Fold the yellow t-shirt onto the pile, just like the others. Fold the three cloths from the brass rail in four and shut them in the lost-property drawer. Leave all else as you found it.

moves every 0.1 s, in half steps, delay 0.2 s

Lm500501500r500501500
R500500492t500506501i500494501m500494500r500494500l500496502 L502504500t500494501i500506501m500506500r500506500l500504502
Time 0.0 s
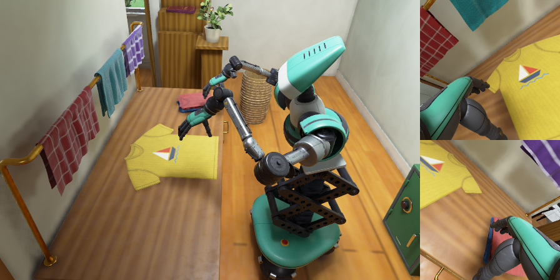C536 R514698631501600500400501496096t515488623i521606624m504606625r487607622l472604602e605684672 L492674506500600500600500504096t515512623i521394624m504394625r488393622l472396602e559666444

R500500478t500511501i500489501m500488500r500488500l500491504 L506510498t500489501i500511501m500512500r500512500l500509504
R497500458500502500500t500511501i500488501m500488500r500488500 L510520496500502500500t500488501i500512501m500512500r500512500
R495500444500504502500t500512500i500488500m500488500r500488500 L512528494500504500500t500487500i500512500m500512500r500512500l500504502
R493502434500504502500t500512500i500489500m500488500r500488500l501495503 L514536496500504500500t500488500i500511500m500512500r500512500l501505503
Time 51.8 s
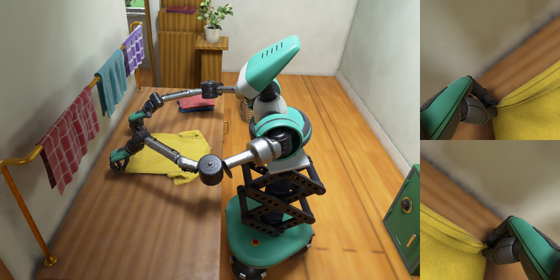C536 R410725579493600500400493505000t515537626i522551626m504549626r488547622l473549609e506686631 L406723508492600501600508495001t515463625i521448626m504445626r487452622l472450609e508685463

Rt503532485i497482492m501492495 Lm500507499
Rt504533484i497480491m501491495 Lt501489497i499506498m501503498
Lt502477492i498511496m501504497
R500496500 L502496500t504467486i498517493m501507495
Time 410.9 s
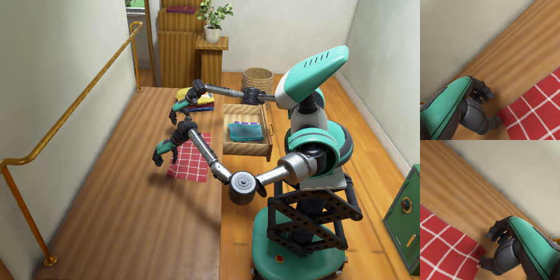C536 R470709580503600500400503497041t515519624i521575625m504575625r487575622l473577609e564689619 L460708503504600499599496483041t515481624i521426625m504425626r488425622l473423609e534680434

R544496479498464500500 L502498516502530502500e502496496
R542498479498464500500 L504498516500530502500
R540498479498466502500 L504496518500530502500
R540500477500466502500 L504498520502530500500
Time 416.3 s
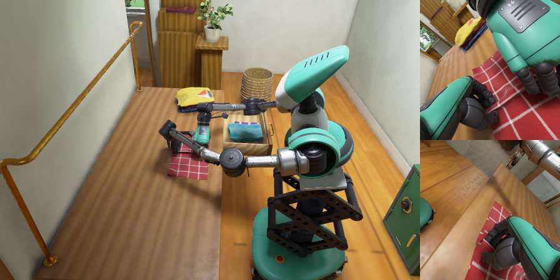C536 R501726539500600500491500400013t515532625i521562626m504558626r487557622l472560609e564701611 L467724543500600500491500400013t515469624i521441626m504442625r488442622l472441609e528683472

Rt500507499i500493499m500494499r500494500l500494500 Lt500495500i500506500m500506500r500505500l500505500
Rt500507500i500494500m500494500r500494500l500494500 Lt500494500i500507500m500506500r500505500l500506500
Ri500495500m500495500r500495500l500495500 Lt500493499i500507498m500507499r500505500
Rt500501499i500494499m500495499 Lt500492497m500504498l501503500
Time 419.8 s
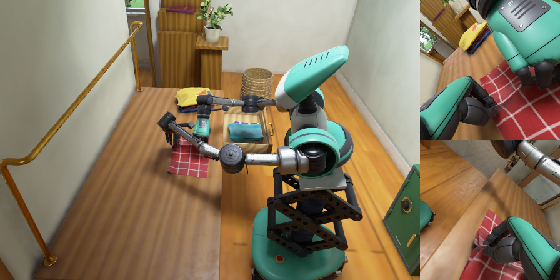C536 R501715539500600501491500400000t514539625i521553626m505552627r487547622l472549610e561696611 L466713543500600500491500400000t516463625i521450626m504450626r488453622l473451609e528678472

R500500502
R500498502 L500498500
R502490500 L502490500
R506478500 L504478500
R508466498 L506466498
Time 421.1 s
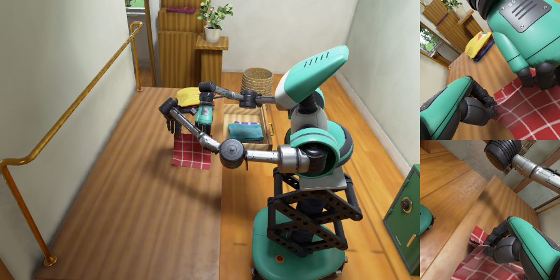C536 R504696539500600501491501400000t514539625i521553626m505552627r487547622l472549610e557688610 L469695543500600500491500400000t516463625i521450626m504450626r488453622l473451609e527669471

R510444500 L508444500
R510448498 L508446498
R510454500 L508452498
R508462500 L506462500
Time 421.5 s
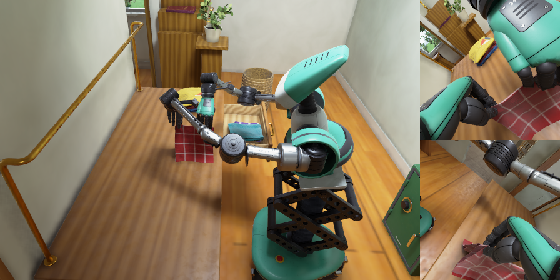C536 R506685539500600501492501400000t514539625i521553626m505552627r487547622l472549610e555682609 L471683543500600500491500400000t516463625i521450626m504450626r488453622l473451609e527663472

R506470500 L504472500
R504484500 L502484500
hold
hold
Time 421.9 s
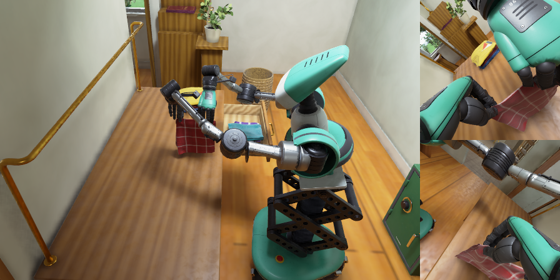C536 R508678539500600501492501400000t514539625i521553626m505552627r487547622l472549610e554679608 L473676543500600500491500400000t516463625i521450626m504450626r488453622l473451609e528660473

hold
B499498498
B496493492
B491484482
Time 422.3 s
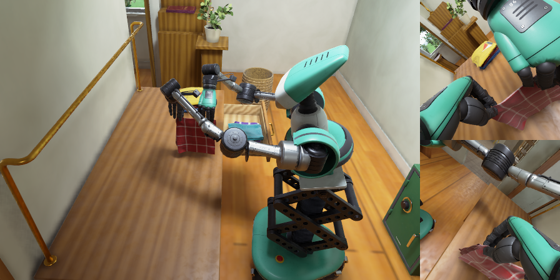C536 R508678539500600501492501400000t514539625i521553626m505552627r487547622l472549610e555679608 L473676543500600500491500400000t516463625i521450626m504450626r488453622l473451609e528660473

B486474471
R506498508498500500500 B481466462
B477459454
B474455448
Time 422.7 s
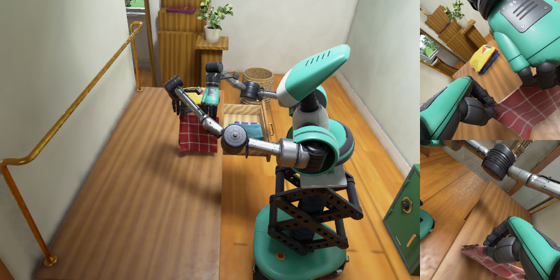C536 R514678552500600501486501401000t514539625i521553626m505552627r487547622l472549610e568679622 L479676558500600500485500401000t516463625i521450626m504450626r488453622l473451609e532660489

B472452444
B471451443
B471451444
B472453446
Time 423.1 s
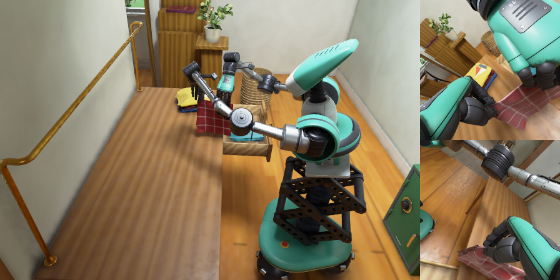C536 R535678585500600500471500404000t514539625i521553626m505552627r487547622l472549610e600679647 L502676597500600500471500404000t516463625i521450626m504450626r488453622l473451609e543660521

B475457450
B478462457
B483470466
B488478475
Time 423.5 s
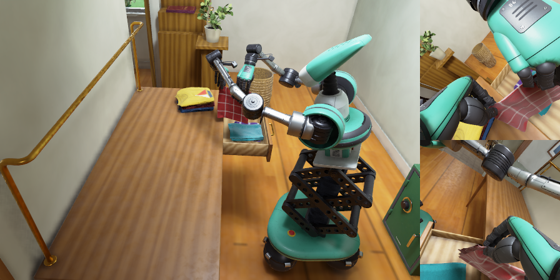C536 R561677615500600500457500410000t514539625i521552626m505552627r487547622l472549610e632679665 L530676632500600499457499410000t516463625i521450626m504450626r488453622l473451609e559660549

B494488485
hold
hold
hold
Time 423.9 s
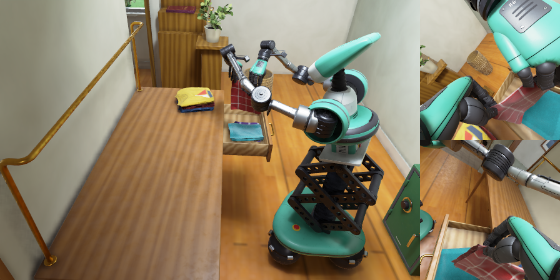C536 R574677627500600500452500412000t514539625i521552626m505552627r487547622l472549610e644679671 L544676645499600499451499413000t516463625i521450626m504450626r488453622l473451609e565660558

hold
hold
hold
hold
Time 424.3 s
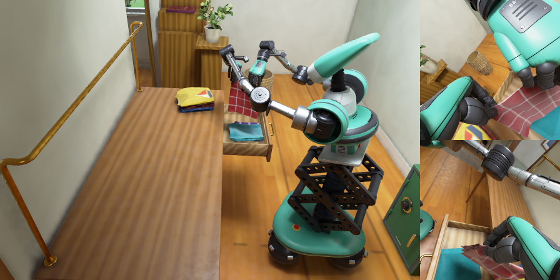C536 R573678626500600500452500412000t514539625i521552626m505552627r487547622l472549610e644679670 L543676644500600500451500413000t516463625i521450626m504450626r488453622l473451609e564660558

hold
L500498500
R502500498 L502500498
R504502494500496500500 L502504490500496500500
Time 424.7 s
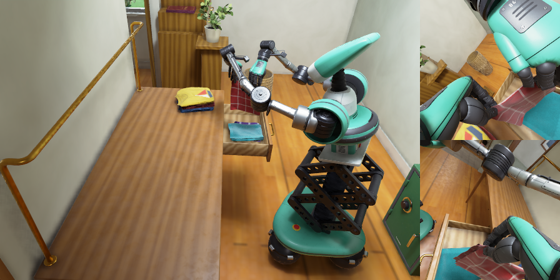C536 R573678626500600500452500412000t514539625i521552626m505552627r487547622l472549610e644679671 L543676644500600500451500413000t516463625i521450626m504450626r488453622l473451609e564660558

R504508488500492500500 L500510478500492500500
R506514480500488500500 L500514466500488500500
R508518474500486500500 L501516458500486500500
R510520470500484500500 L503520452500484498500
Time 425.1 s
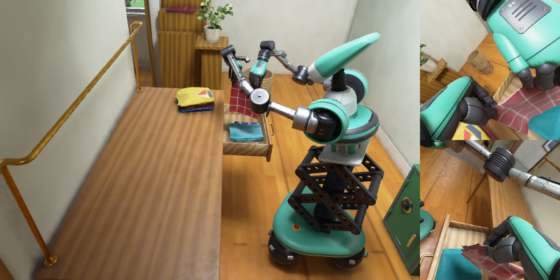C536 R573678624500600500455500411000t514539625i521552626m505552627r487547622l472549610e643680670 L543677642500600499455499411000t516463625i521450626m504450626r488453622l473451609e561664552

R510520470500484500500 L503520448500484498500
R510520470500482500500 L503522448500482500500
R510522470500482500500 L503520448500482500500
R512522468500482500500 L505520448500482498500
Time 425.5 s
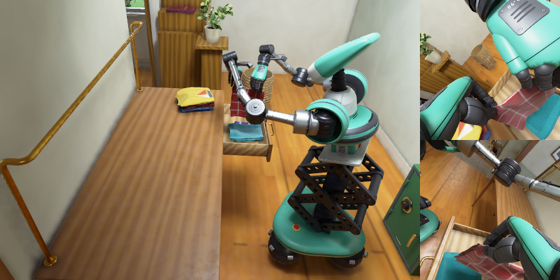C536 R575683619500600500465500406000t514539625i521553626m505552627r487547622l472549610e642683668 L543681632500600500465500406000t516463625i521450626m504450626r488453622l473451609e556671538

R512520468500482500500 L505520446500482498500
R512520468500482500500 L505522448500482500500
R510522470500482500500 L503520448500482500500e499512434
R510520472500484500500 L503520452500484500500e501508438
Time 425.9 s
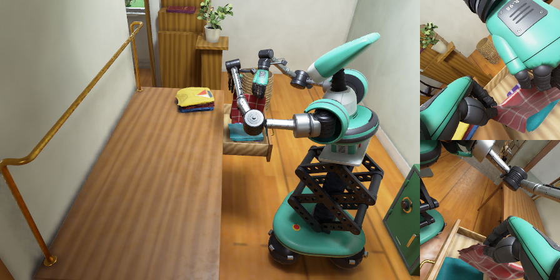C536 R577687612500600500478500402000t514539625i521553626m505552627r487547622l472549610e640686666 L544686621500600500478500402000t516463625i521450626m504450626r488453622l473451609e554676525

R508516474500484500500 L503516456500486498500
R508514478500488500500 L503514464500488498500
R506510484500492500500t505533484 L502508474500492500500
R504506492500496500500 L502506486498496500500
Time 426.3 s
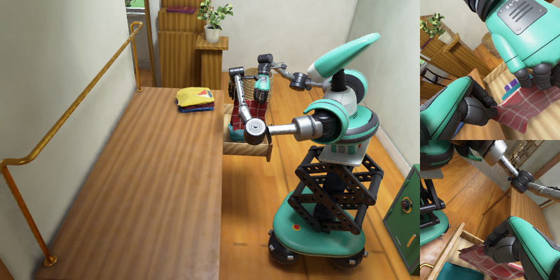C536 R579691607500600500489500401000t514539625i521553626m505552627r487547622l472549610e639688664 L544690612500600500489500401000t516463625i521450626m504450626r488453622l473451609e555678513

hold
hold
hold
L500498500
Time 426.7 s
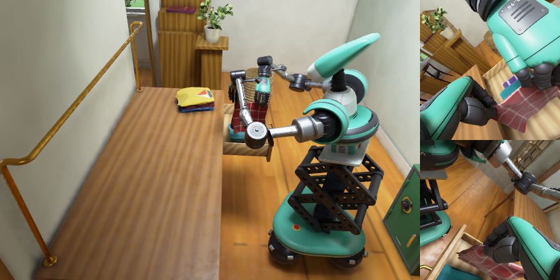C536 R579692605500600500492500400000t514539625i521553626m505552627r487547622l472549610e638688663 L545691609500600500492500400000t516463625i521450626m504450626r488453622l473451609e555678511

hold
L500498500
L498498500
hold
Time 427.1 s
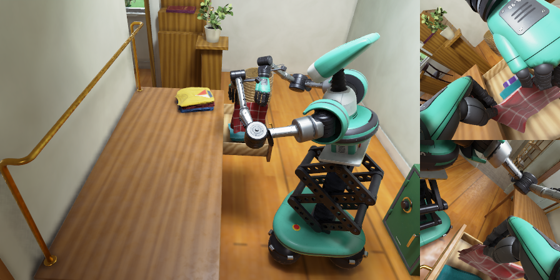C536 R579692605500600500492500400000t514539625i521553626m505552627r487547622l472549610e638688663 L544691609500600500492500400000t516463625i521450626m504450626r488453622l473451609e555678511

L500498500
hold
hold
hold
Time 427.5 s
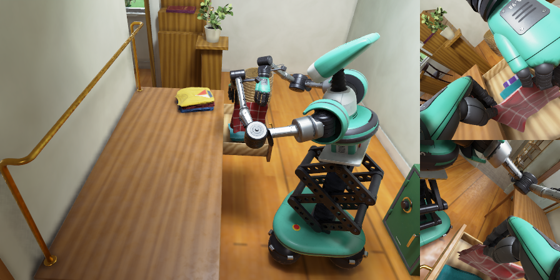C536 R579692605500600500492500400000t514539625i521553626m505552627r487547622l472549610e638688663 L544690609500600500492500400000t516463625i521450626m504450626r488453622l473451609e555678511

hold
hold
hold
R500506496498500500500 L500506498498500502500
R498514494494500500500 L498516494496500504500
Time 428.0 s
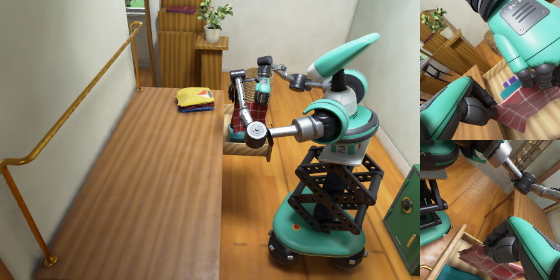C536 R579692605500600500492500400000t514539625i521553626m505552627r487547622l472549610e638688663 L544690609500600500492500400000t516463625i521450626m504450626r488453622l473451609e555678511

R498526490490500500500 L498526490492500504500
R498532490488500500500 L498532488490500506500t503468485
R498540488488500500500 L498538488488500508500
R498542490488500500500 L498542488486500508500
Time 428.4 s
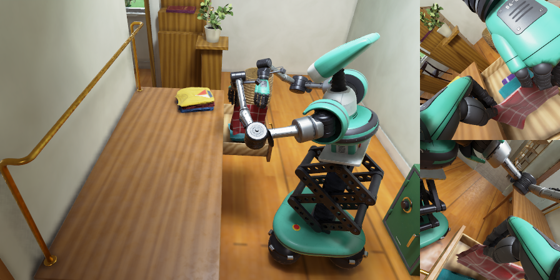C536 R579697603500600494492494400000t514539625i521553626m505552627r487547622l472549610e640693663 L544695607497600495492495400000t516463625i521450626m504450626r488453622l473451609e555679511

R498546490486500502500 L500544490484500506500
R500546492484500502500 L500548492484502504500
R500548494482500502500 L500548494484502504500
R500546498482500500500 L502546496482500502500
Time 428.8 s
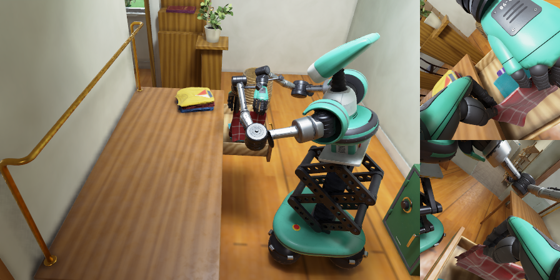C536 R578706601499599485492485402000t514539625i521553626m505552627r487547622l472549610e644700662 L543704605493599485492484402000t516463625i521450626m504450626r488453622l473451609e555680511

R502538506484500500500 L502534506484500502500
R502526516486500500500 L502524516486500502500
R502514534488500502500e526508512 L502514534490500502500
R505510548492500502500 L505512548492500500500
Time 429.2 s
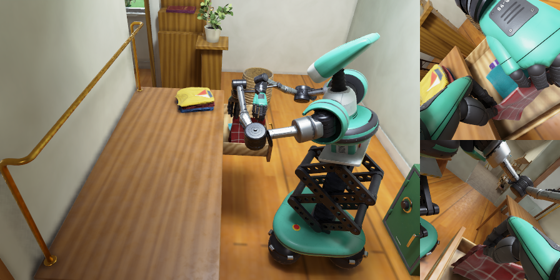C536 R578714601498596473492473404000t514539625i521553626m505552627r487547622l472549610e649707662 L543712605491596474492473404000t516463625i521449626m504450626r488453622l473451609e555682516

R505508554494500500500 L505510554494500500500
R505510550494500500500 L505510550494500502500
R503510546496500500500 L503508546496500502500
R505510544496498500500 L503508544496500502500
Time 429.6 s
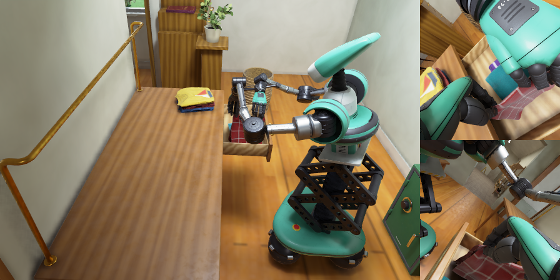C536 R579716611497595468492468406000t514539625i521553626m505552627r487547622l472549610e654708665 L544714615491595469493468406000t516463625i521449626m504449626r488453622l473451609e555681528

R505512544 L503512542
R505514542 L503514542e507494538
R505518538 L503518538
R503522536 L503520536
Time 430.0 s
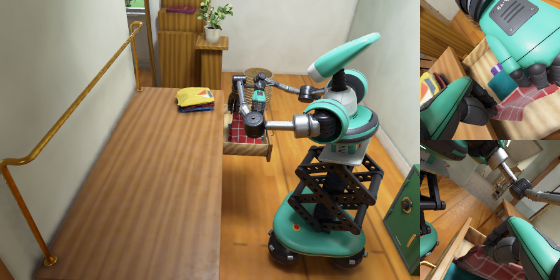C536 R580719620497594466493466406000t514539625i521553626m505552627r487547622l472549610e657708666 L545717624490594467493466406000t516463625i521449626m504449626r488453622l473451609e557680537

R503528536 L504528534
R503530536502500498500 L503530536502500500500
R504530534 L502532534
R504532534502500500500 L502532534
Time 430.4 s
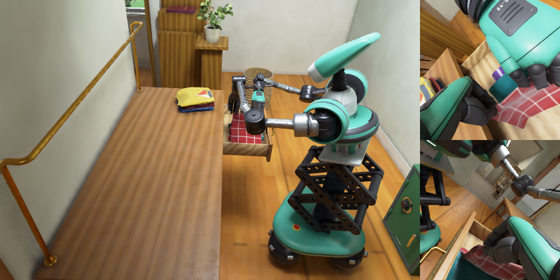C536 R580724627498594466493466406000t514539625i521553626m505552627r487547622l472549610e659708667 L545722631491594467493466406000t516463625i521449626m504449626r488453622l473451609e559682544

R504532532 L504532532
R502532534502500500500 L502532534502500500500
R502532534 L502532534
R502532534504500500500 L502532532504500500500
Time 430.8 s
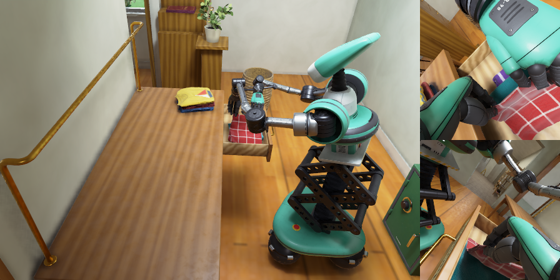C536 R581730634498594467493467406000t514539625i521553626m505552627r487547622l472549610e660709668 L546729639491594467493467406000t516463625i521449626m504449626r488453622l473451609e562684550

R502530534 L502530532
R502530532504500500500 L502530532504500502500
R504530532 L502530532
R504530532 L502530532504500500500
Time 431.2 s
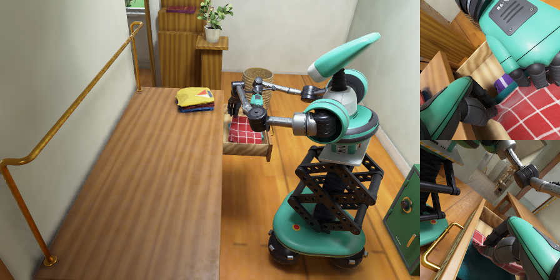C536 R581737641498595469493469405000t514539625i521553626m505552627r487547622l472549610e661709668 L546735645491595469493469405000t516463625i521449626m504449626r488453622l473451609e565686556

R502530532504500500500 L502530532
R502532530 L502530532504500500500
R502530528506500500500 L502530528504502502500
R502528526506500500500 L502528524506502502500
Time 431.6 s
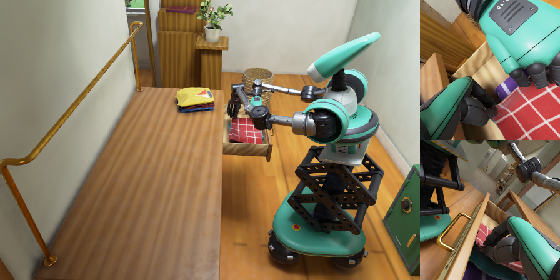C536 R582744648498596471493471405000t514539625i521553626m505552627r487547622l472549610e661709668 L547742652491595471493470405000t516463625i521449626m504449626r488453622l473451609e570687563

R502522520 L500524520506500500500
R502516514504500498500 L500518514
R502508506 L500508508
R500502502502500500500 L500502502502500502500
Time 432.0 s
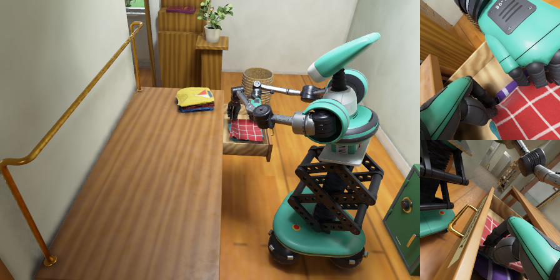C536 R582749652498596474493474404000t514539625i521553626m505552627r487547622l472549610e660708668 L547747656492596474492473404000t516463625i521449626m504449626r488453622l473451609e574689567

L500498500
hold
R502500500
hold
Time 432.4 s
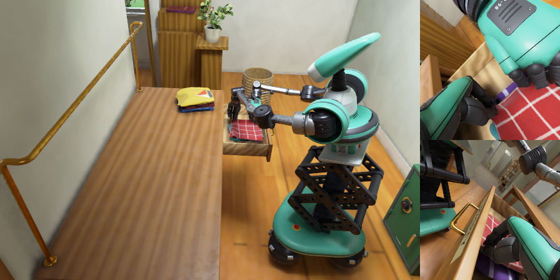C536 R582749653498597474493474404000t514539625i521553626m505552627r487547622l472549610e660708668 L547748657491596475493474404000t516463625i521449626m504449626r488453622l473451609e574689567

R502504504 L500504502
R500508506 L500508506e504492508
R500512506 L500512508e506490512
R502512506 L500512508e506492512
R502508504
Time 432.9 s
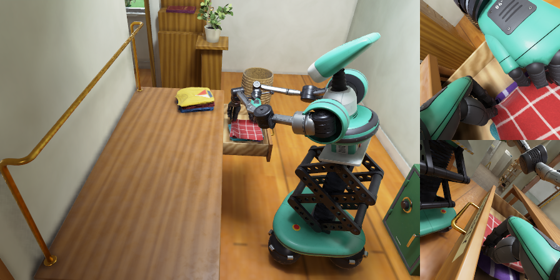C536 R582750653498597474493474404000t514539625i521553626m505552627r487547622l472549610e660709668 L547749658491596475493474404000t516463625i521449626m504449626r488453622l473451609e575688568

hold
R500500500
hold
hold
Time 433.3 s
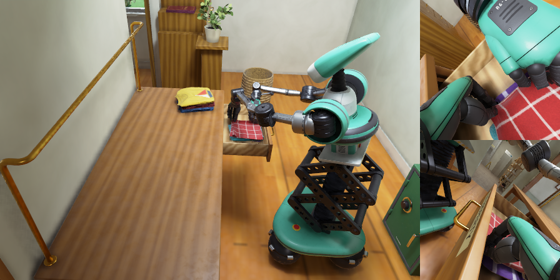C536 R582752654498597474493474404000t514539625i521553626m505552627r487547622l472549610e660709668 L547750658491596475493474404000t516463625i521449626m504449626r488453622l473451609e575687569

R502500502t504523489i499490495m499494495r500505500l499505500 L500500502t502477490i499511495m500504496r499495501l499495501
R502500504t502502497i500507500m499507498r500512500l498512501 L500502504t500497497i500494500m500491499r499487501l498487501
R502500506t501486499i501515500m500514499r499521500l499520501 L502500506t499513500i500484501m500482500r500479500l499480501
R500500506t501481500i501514500m500518500r500515500l501518500 L502500506t499517501i500483500m501485500r500485499l500481499e506488510
R500498506t500483501i500513500m500513500r501508499l502511499 L500498504t499516501i500486499m500488500r501493499l501489499
